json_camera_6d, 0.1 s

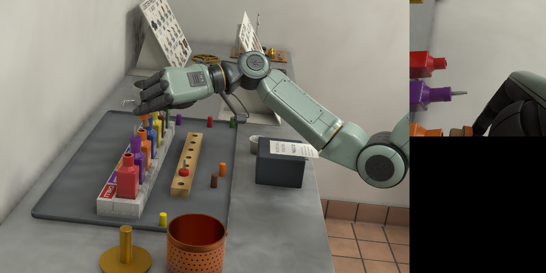R -138 -59 1154, -85 34 41, -45 -7 -89, 0, tips 16 48 148, 22 63 150, 8 53 76, -14 52 67. Base. Camera 594, 6 -91 -40
{"arm": {"position": [-0.138, -0.059, 1.154], "rotation": [0.277, 0.937, -0.214, -0.453, -0.068, -0.889], "gripper": 0.000, "thumb": [0.016, 0.048, 0.148], "index": [0.022, 0.063, 0.150], "middle": [0.008, 0.053, 0.076], "ring": [-0.014, 0.052, 0.067]}, "base": [0.000, 0.000, 0.000]}

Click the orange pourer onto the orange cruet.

{"arm": {"position": [-0.139, -0.058, 1.154], "rotation": [0.255, 0.965, -0.066, -0.313, 0.018, -0.949], "gripper": 0.000, "thumb": [0.018, 0.056, 0.145], "index": [0.023, 0.055, 0.147], "middle": [0.008, 0.053, 0.077], "ring": [-0.014, 0.052, 0.067]}, "base": [0.000, 0.000, 0.000]}
